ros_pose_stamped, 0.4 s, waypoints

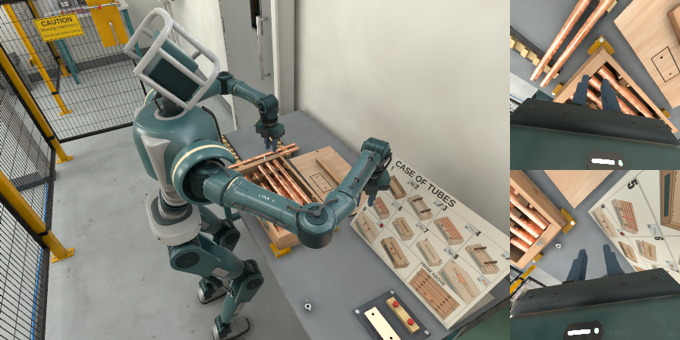R 492 -366 183, -1 0 -100, 89 -46 -1, 30. L 393 89 144, 2 2 -100, 51 -86 -1, 23. Base. Camera -55 -860 941, 27 70 -66, 90 -42 -8
right_pose: {position: {x: 0.4918, y: -0.3658, z: 0.1829}, orientation: {x: -0.853, y: -0.521, z: 0.006, w: 0.003}}
right_gripper: {position: 0.0304}
left_pose: {position: {x: 0.3928, y: 0.0888, z: 0.1444}, orientation: {x: -0.964, y: -0.265, z: -0.010, w: 0.005}}
left_gripper: {position: 0.0234}
base: {forward: 0.0000, left: 0.0000, turn_left: 0.000}

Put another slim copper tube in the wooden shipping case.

right_pose: {position: {x: 0.4917, y: -0.3654, z: 0.1832}, orientation: {x: -0.853, y: -0.521, z: 0.007, w: 0.003}}
left_pose: {position: {x: 0.4236, y: 0.1754, z: 0.1256}, orientation: {x: -1.000, y: -0.020, z: -0.007, w: 0.007}}
base: {forward: 0.0001, left: 0.0001, turn_left: 0.000}
